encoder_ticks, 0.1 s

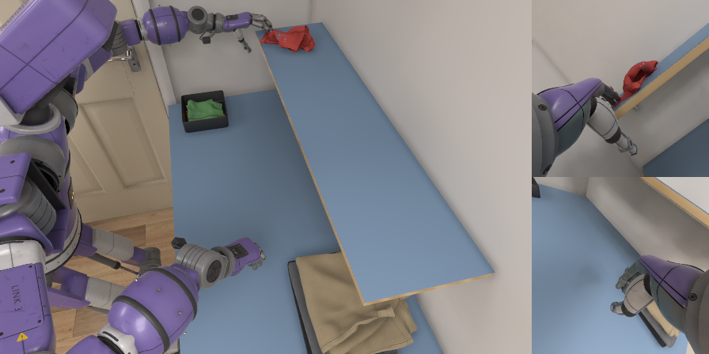R joints 111 80 -109 125 66 -37 27, 421 -236 923, -4 8 -100, 87 49 0, 28, tips 15 25 124, 21 68 125, 4 68 125, -12 69 122. L joints 84 75 -60 68 136 -18 -60, 640 527 1079, 65 -2 -76, -75 14 -64, 91, tips 15 6 124, 21 -100 125, 4 -99 125, -13 -100 122. Torso joints 452. Base. Camera 416 -625 1700, 13 64 -76, 97 -23 -3
3315,2962,811,3475,2795,1627,2350,28,15,25,124,21,68,125,4,68,125,-12,69,122,3000,2897,1364,2816,3596,1839,1367,91,15,6,124,21,-100,125,4,-99,125,-13,-100,122,452,0,0,2048

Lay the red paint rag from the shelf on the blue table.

3315,2963,811,3476,2795,1627,2350,28,15,25,124,21,68,125,4,68,125,-12,69,122,2996,2906,1363,2828,3596,1843,1371,90,15,6,124,21,-99,125,4,-100,125,-13,-100,122,452,0,0,2048
